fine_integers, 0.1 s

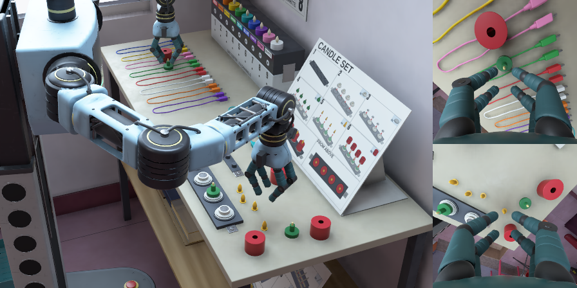R 487 -267 111, 0 0 -100, 71 -70 0, 20, tips 18 -18 131, 19 19 131, -19 18 131, -19 -18 131. L 313 555 51, 0 0 -100, 97 -23 0, 21, tips 19 19 131, 19 -19 131, -19 -18 131, -19 18 131. Base. Camera 207 -1400 1015, 11 82 -56, 99 -14 0
48654,-26668,11079,28978,12065,8,2049,1842,-1803,13121,1857,1866,13087,-1857,1830,13107,-1857,-1805,13089,31289,55515,5101,24607,19518,-27,2132,1862,1870,13082,1857,-1883,13077,-1857,-1812,13077,-1857,1841,13100,0,0,0

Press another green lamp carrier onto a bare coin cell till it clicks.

48657,-26671,11075,28983,12066,12,2048,1843,-1822,13127,1857,1875,13082,-1857,1795,13124,-1857,-1794,13064,31151,55403,3023,24608,19522,-32,2162,1862,1906,13158,1857,-1911,13084,-1857,-1823,13065,-1857,1808,13110,-1,-1,-1
